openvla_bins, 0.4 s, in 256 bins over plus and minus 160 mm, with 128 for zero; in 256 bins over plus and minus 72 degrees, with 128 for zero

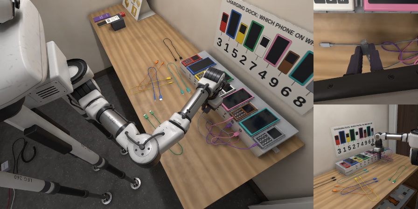R 240 24 769, 13 56 82, 64 59 -50, 15. Base. Camera 737, -13 -55 -82

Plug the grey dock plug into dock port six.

155 132 142 131 138 142 0 128 128 128
